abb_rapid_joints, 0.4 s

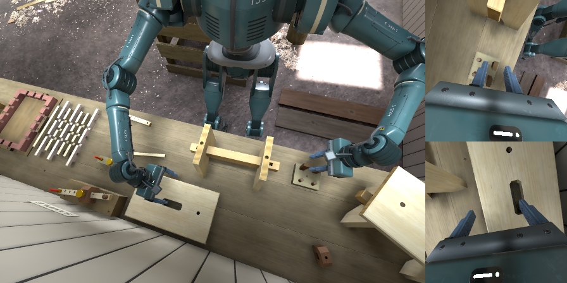R joints 66 26 -72 51 -88 71 -68, 603 -162 82, 4 43 -90, 100 -9 0, 97. L joints 36 71 -44 99 -83 77 -68, 417 336 134, 1 -42 -91, -100 -6 1, 36. Torso joints 435. Base. Camera 637 88 826, -31 -16 -94, -22 97 -9
T_ROB_R: MoveAbsJ [66.1,26.0,-71.8,50.7,-87.6,71.2,-67.7], vmax, fine, tool0;
T_ROB_R: g_MoveTo 96.6;
T_ROB_L: MoveAbsJ [36.1,70.9,-43.6,99.0,-82.7,77.1,-68.2], vmax, fine, tool0;
T_ROB_L: g_MoveTo 35.6;
Set_torso [434.9];
Set_base [0.0,0.0,0.0];

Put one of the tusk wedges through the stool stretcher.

T_ROB_R: MoveAbsJ [66.2,25.0,-71.8,48.3,-87.4,71.4,-69.6], vmax, fine, tool0;
T_ROB_L: MoveAbsJ [36.7,69.2,-44.2,93.7,-82.0,80.7,-78.9], vmax, fine, tool0;
Set_base [-0.1,0.0,0.0];
